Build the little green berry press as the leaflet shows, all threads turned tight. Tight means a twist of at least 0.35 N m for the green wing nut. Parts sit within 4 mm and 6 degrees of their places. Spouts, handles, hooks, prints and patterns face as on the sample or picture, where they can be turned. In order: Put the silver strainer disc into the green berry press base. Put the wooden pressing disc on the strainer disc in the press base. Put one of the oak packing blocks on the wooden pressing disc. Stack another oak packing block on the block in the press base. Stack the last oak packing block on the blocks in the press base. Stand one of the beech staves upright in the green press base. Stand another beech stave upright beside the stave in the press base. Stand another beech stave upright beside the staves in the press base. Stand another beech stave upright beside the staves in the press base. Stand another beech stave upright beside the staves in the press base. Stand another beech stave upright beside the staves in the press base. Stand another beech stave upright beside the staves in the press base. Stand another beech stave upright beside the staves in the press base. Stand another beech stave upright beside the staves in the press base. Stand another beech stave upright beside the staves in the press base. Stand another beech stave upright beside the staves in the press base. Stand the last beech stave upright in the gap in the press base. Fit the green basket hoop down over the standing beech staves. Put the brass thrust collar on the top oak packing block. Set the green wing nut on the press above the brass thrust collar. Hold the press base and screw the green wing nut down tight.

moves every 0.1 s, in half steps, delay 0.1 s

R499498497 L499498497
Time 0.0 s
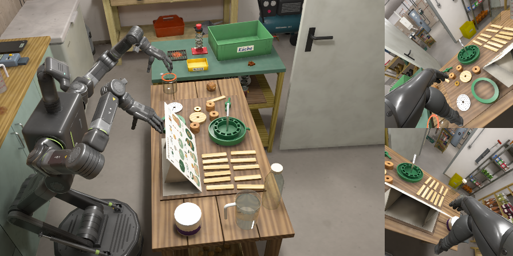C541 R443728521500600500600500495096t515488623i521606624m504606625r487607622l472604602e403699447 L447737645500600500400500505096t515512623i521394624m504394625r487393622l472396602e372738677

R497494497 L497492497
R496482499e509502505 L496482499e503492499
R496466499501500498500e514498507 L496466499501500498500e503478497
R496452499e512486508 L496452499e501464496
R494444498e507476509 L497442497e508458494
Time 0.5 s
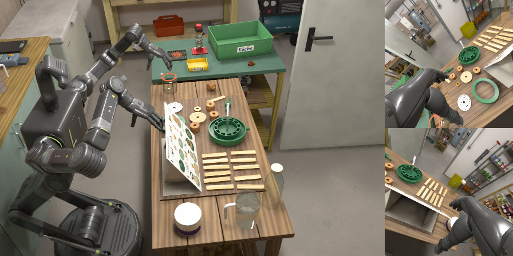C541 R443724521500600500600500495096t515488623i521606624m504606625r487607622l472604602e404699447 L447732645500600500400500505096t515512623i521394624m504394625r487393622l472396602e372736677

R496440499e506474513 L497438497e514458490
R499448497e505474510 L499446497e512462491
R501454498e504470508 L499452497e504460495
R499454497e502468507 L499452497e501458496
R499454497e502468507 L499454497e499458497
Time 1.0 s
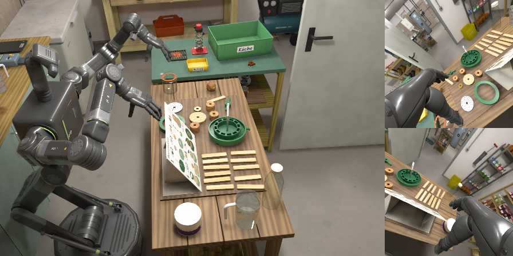C541 R443709521500600500600500495096t515488623i521606624m504606625r487607622l472604602e405691450 L447718645500600500400500505096t515512623i521394624m504394625r487393622l472396602e375724675

R499458497e502470505 L499456497e501460496
R499456497e504470508 L501454498e501458496
R499454497e506470508 L501452498e504458495
R501454498e506472508 L501454498e503458497
R501458498e507474509 L499456497e504462495
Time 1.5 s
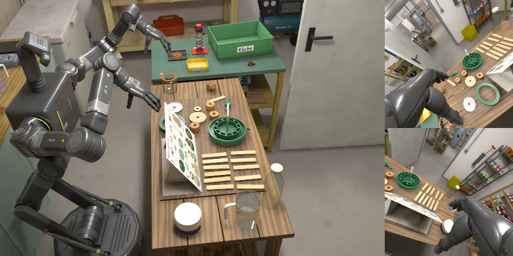C541 R443699521500600500600500495096t515488623i521606624m504606625r487607622l472604602e406685451 L447708645500600500400500505096t515512623i521394624m504394625r487393622l472396602e375716674

R499460497e507476509 L499460497e501462496
R499468497e510482508 L499466497e496464499
R499478497e512496508 L499478497500500500500e500476500
Re509506510 L497490497
R497498497499500502500 L497498497
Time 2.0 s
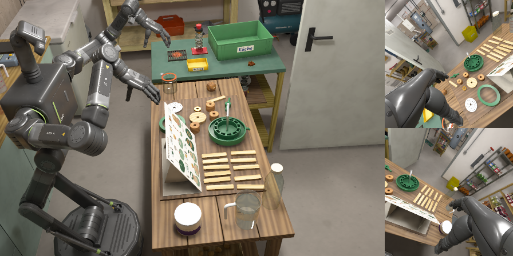C541 R444692521500600500600500495096t515488623i521606624m504606625r487607622l472604602e408680453 L447700645500600500400500505096t515512623i521394624m504394625r487393622l472396602e375707673

hold
hold
hold
hold
B500497500
B501492501
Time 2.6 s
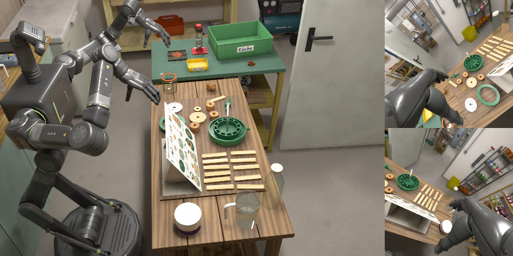C541 R443692521500600500600500495096t515488623i521606624m504606625r487607622l472604602e408681453 L447700645500600500400500505096t515512623i521394624m504394625r487393622l472396602e376707673

B503485502
B504478503
B505470503
B506464504
B507458504
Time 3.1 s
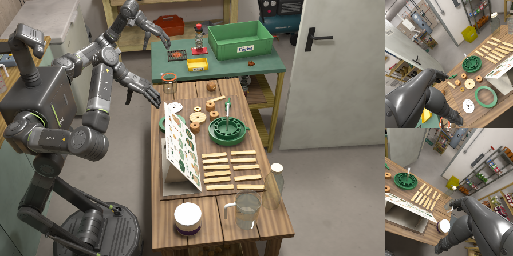C541 R444692514500600500600500496096t515488623i521606624m504606625r487607622l472604602e410681445 L447700638500600500400500504096t515512623i521394624m504394625r487393622l472396602e376707665

B508453505
B509447506
B510443507
B510438507
B511435507
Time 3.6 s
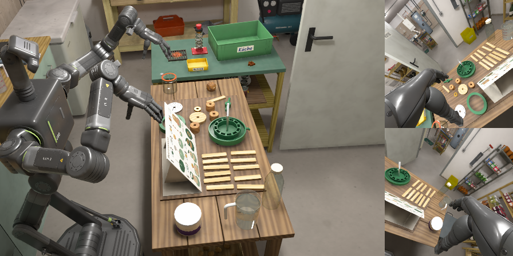C541 R449692488500600500600500498096t515488623i521606624m504606625r487607622l472604602e416681416 L449700612500600500400500502096t515512623i521394624m504394625r487393622l472396602e377707634

B512431508
B512429508
B512426508
B513425508
B513424509
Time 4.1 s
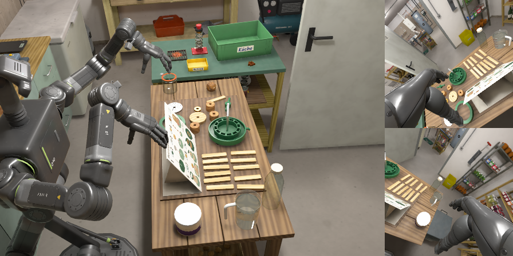C541 R454692458500600500600500500096t515488623i521606624m504606625r487607622l472604602e423681388 L451700582500600500400500500096t515512623i521394624m504394625r487393622l472396602e378707606

B513424509
B513424509
B513425508
B512427508
B512431508
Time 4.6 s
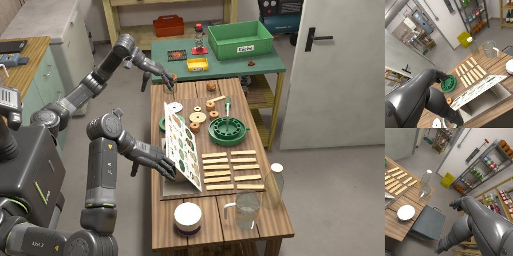C541 R461692423500600500600500503096t515488623i521606624m504606625r487607622l472604602e432681352 L455700546500600500400500496096t515512623i521394624m504394625r487393622l472396602e381707568

B512433508
B511437507
B510440506
B509444506
R496498499 B508450506
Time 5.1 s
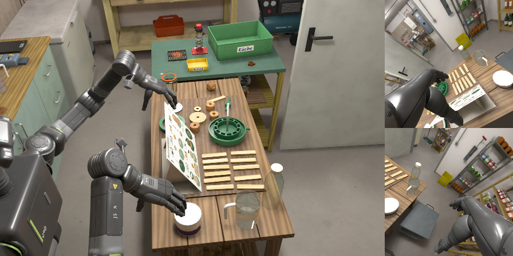C541 R470692389500600500600500506096t515488623i521606624m504606625r487607622l472604602e443681316 L460700513500600500400500494096t515512623i521394624m504394625r487393622l472396602e385707530

B507456505
B506462504
B505467504
B504474503
B503480502
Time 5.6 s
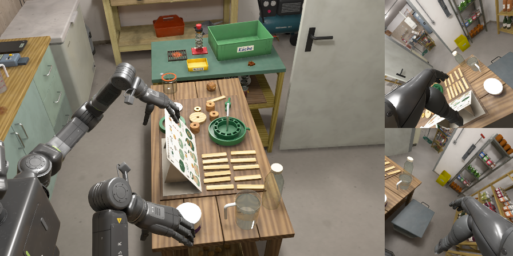C541 R474692372500600500600500508096t515488623i521606624m504606625r487607622l472604602e448681301 L462700495500600500400500492096t515512623i521394624m504394625r487393622l472396602e387707514

B502488501
B501494501
R497498503 B501497503
B500494509
B500488516
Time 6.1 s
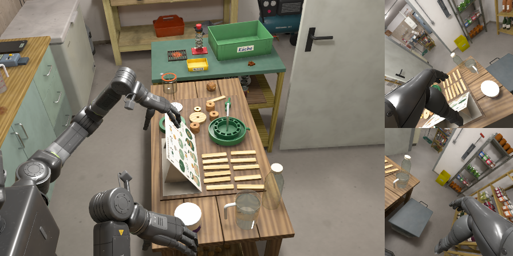C541 R476692367500600500600500508096t515488623i521606624m504606625r487607622l472604602e450681295 L463700490500600500400500492096t515512623i521394624m504394625r487393622l472396602e388707509

B500481523
B501475530
B501469538
B502464544
B502460550
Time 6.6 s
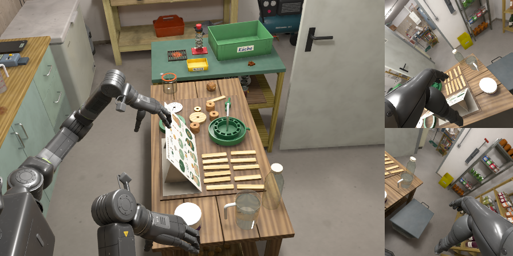C541 R477692366500600500599500517096t515488623i521606624m504606625r487607622l472604602e458681292 L453700488500600500401500483096t515512623i521394624m504394625r487393622l472396602e378707500

B502456556
B503451562
B503447566
B504443572
B504440576
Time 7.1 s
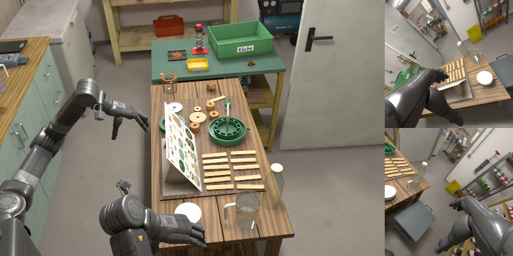C541 R480692367500600500593500537096t515488623i521606624m504606625r487607622l472604602e477681290 L432700481500600500407500463096t515512623i521394624m504394625r487393622l472396602e356707477

B505436579
B505434582
B505433585
B505431587
B506429589
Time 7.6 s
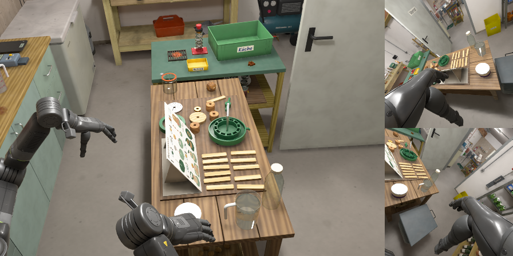C541 R486692366500600500579500561096t515488623i521606624m504606625r487607622l472604602e503681293 L408700463500600500421500439096t515512623i521394624m504394625r487393622l472396602e335707438

B506428591
B506428591
B506429589
B506428589
B506430588
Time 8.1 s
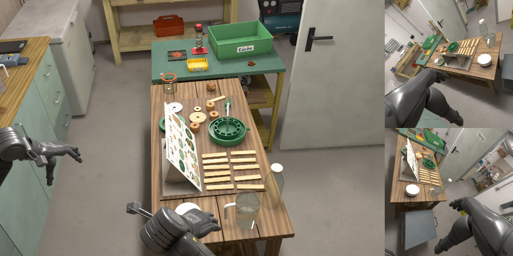C541 R491692369500600500556500583096t515488623i521606624m504606625r487607622l472604602e531681304 L386700436500600500444501417096t515512623i521394624m504394625r487393622l472396602e326707389

B505431587
B505433584
B505436580
B505439576
B504442573
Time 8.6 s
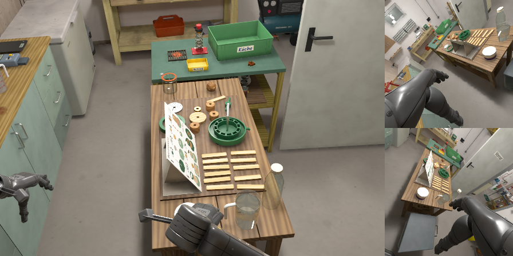C541 R495692372500600500528500596096t515488623i521606624m504606625r487607622l472604602e552681323 L376700405500600500472501404096t515512623i521394624m504394625r487393622l472396602e331707343

B503446569
B503450564
B503455557
B502459551
B501464545
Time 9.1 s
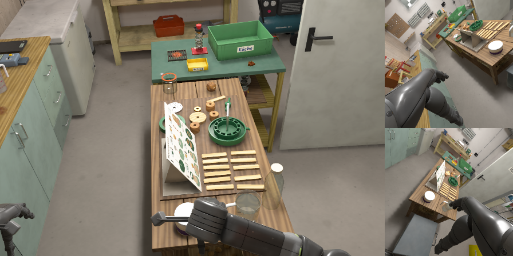C541 R497692376500600500505500600096t515488623i521606624m504606625r487607622l472604602e565681342 L373700380500600500495500400096t515512623i521394624m504394625r487393622l472396602e345707308

B501469538
B501475532
B501480525
B500486518
B500491510
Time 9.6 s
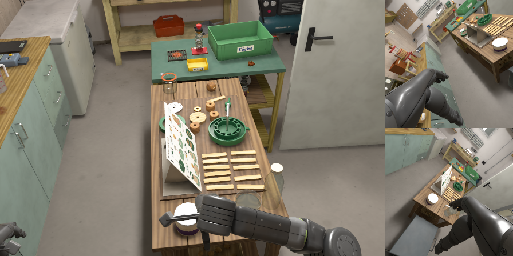C541 R498692379500600500492500600096t515488623i521606624m504606625r487607622l472604602e569681353 L375700366500600500509500400096t515512623i521394624m504394625r487393622l472396602e356707291

hold
hold
hold
hold
hold
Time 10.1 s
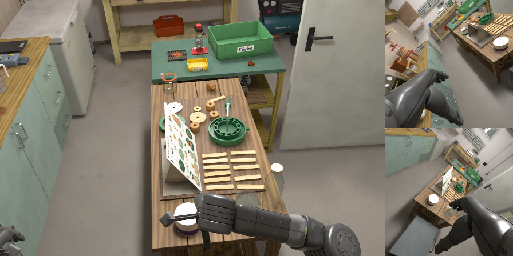C541 R498692379500600500490500599096t515488623i521606624m504606625r487607622l472604602e570681355 L375700364500600500510500401096t515512623i521394624m504394625r487393622l472396602e358707289

hold
B500499500
B500493500
B500483500
B500471499
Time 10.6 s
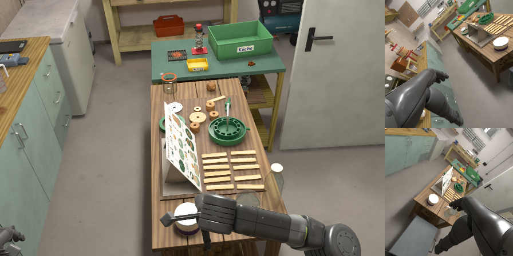C541 R498692379500600500490500599096t515488623i521606624m504606625r487607622l472604602e571681355 L375700364500600500510500401096t515512623i521394624m504394625r487393622l472396602e359707289

B499460499
B499450498
B499442498
B499437498
B499434499
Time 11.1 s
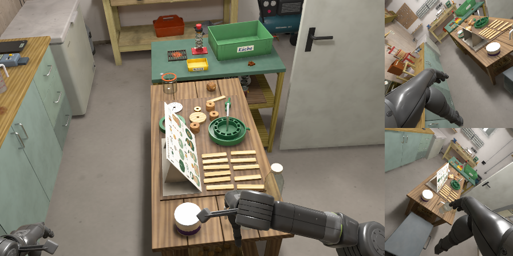C541 R521692381500600500490500600096t515488623i521606624m504606625r487607622l472604602e594681356 L398700367500600500510500400096t515512623i521394624m504394625r487393622l472396602e380707293

B499432498
B499431498
B499432498
B499437498
B499442498
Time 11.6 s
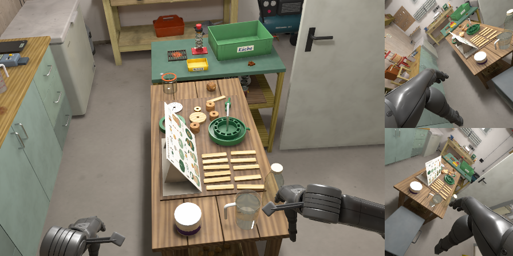C541 R556692384500600500491500600096t515488623i521606624m504606625r487607622l472604602e627681359 L432700370500600500509500400096t515512623i521394624m504394625r487393622l472396602e414707295

B500450499
B500459499
R492498497 B500469499
B499480499
B500491500
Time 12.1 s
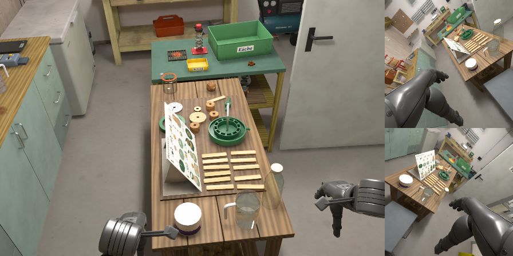C541 R581692386500600500491500600096t515488623i521606624m504606625r487607622l472604602e652681360 L458700373500600500509500400096t515512623i521394624m504394625r487393622l472396602e439707298

B500496504
B500493510
B500487517
B500480524
B501473532
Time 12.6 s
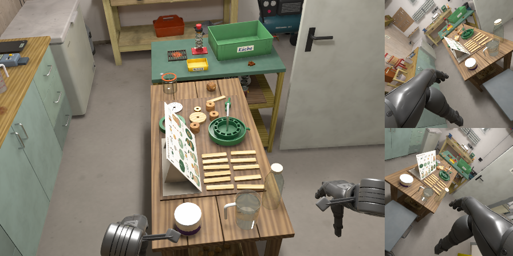C541 R580692386501600500488500599096t515488623i521606624m504606625r487607622l472604602e656681364 L458701369501600500512500401096t515512623i521394624m504394625r487393622l472396602e445707293

B501467539
B502462545
B502458551
B503452558
B503449563
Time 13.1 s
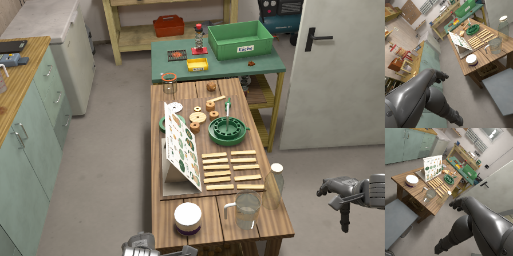C541 R584692389500600500475500597096t515488623i521606624m504606625r487607622l472604602e659681376 L464700356500600500525500403096t515512623i521394624m504394625r487393622l472396602e459707279

B503444568
B503441572
B504436577
B505434581
B506431584
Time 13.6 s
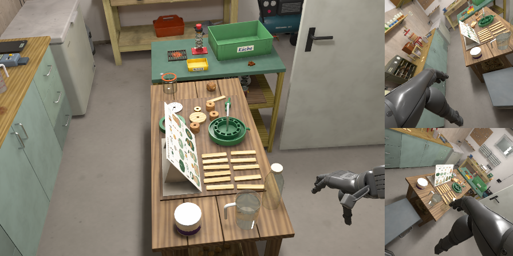C541 R585692393500600500452500588096t515488623i521606624m504606625r487607622l472604602e661681399 L477700332500600501548500412096t515512623i521394624m504394625r487393622l472396602e490707257

B506429586
B506427588
B506427589
B506426590
B506427589
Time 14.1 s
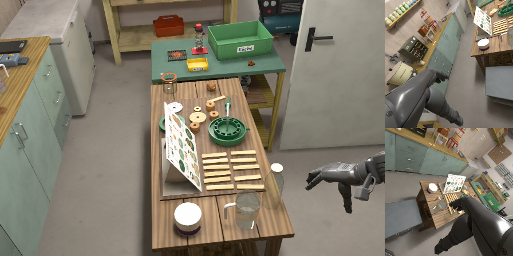C541 R584692400500600500426500567096t515488623i521606624m504606625r487607622l472604602e652681434 L503700306500600501574500433096t515512623i521394624m504394625r487393622l472396602e545707239

B506427589
B506428588
B506429586
B505431584
B505434581
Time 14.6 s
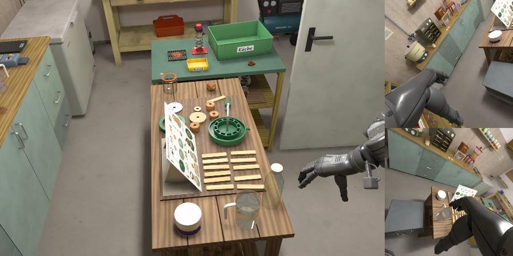C541 R582692405500600500410500543096t515488623i521606624m504606625r487607622l472604602e640681454 L530700292500600500590501457096t515512623i521394624m504394625r487393622l472396602e585707239

B504437577
B504440573
L498500499 B504443569
B504448563
B503452558
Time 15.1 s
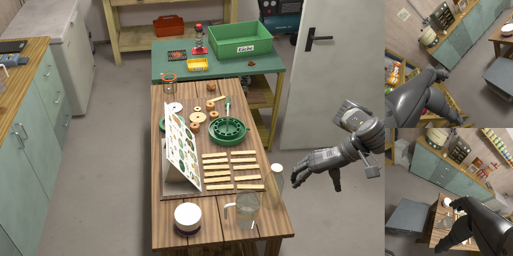C541 R578692410500600500401500515096t515488623i521606624m504606625r487607622l472604602e617681474 L562700287500600500599501485096t515512623i521394624m504394625r487393622l472396602e633707253

B502457552
B501462547
B501468539
B501473533
B501479526
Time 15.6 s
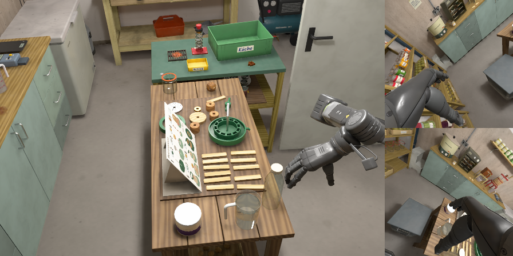C541 R575692412500600500400500498096t515488623i521606624m504606625r487607622l472604602e604681482 L580700288500600500600500502096t515512623i521394624m504394625r487393622l472396602e654707265

B500485518
B500491511
hold
hold
hold
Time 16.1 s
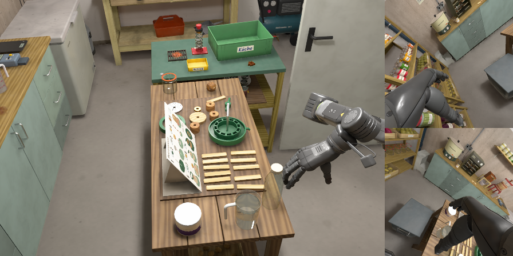C541 R574692412500600500400500493096t515488623i521606624m504606625r487607622l472604602e601681483 L585700289500600500600500507096t515512623i521394624m504394625r487393622l472396602e659707269

hold
hold
hold
hold
B500497501
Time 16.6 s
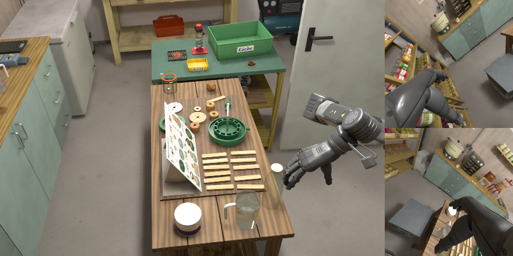C541 R574692412500600500400500494096t515488623i521606624m504606625r487607622l472604602e601681483 L584700288500600500600500507096t515512623i521394624m504394625r487393622l472396602e659707269

B500491502
B500485503
B499480503
B499474504
L502496505 B499468505
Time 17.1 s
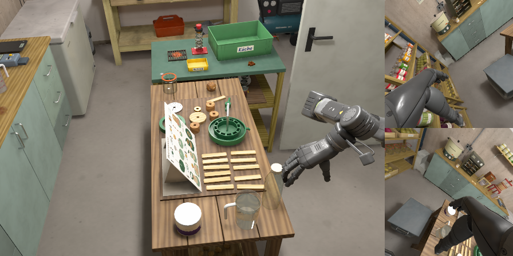C541 R574692416500600500400500493096t515488623i521606624m504606625r487607622l472604602e600681488 L585700292500600500600500507096t515512623i521394624m504394625r487393622l472396602e659707274

R504498501 B499463506
B499459507
B499454508
B499449509
B499446509
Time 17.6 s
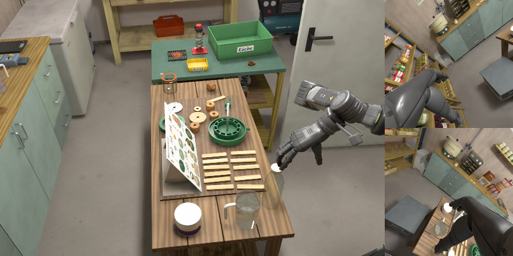C541 R572692435500600500400500490096t515488623i521606624m504606625r487607622l472604602e597681510 L587700312500600500600500510096t515512623i521394624m504394625r487393622l472396602e662707298

B499441510
B498437511
B498434511
B498432512
B499429512
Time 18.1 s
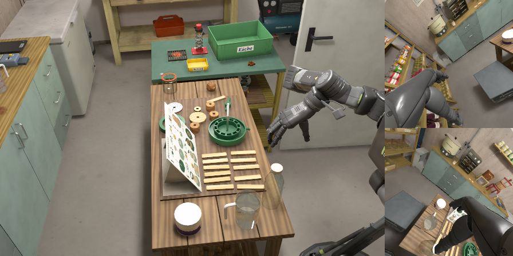C541 R570692459500600500401500487096t515488623i521606624m504606625r487607622l472604602e592681533 L589700337500600500599500513096t515512623i521394624m504394625r487393622l472396602e664707322

B499427513
B499425512
B498423513
B498422513
B498422514
